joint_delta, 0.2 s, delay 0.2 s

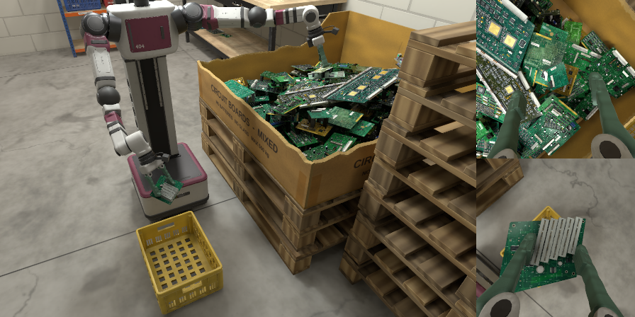R joints 35 8 32 -148 42 138, 568 -127 562, 43 25 -87, 51 -86 0, 61. L joints 46 77 22 -132 77 7, 425 706 897, 24 32 -92, 86 -50 6, 100. Torso joints 624. Camera 1573 -298 1418, -72 36 -59, 44 90 0

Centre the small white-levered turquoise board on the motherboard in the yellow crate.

R501500492504494495490 L496500502503499501500 T457
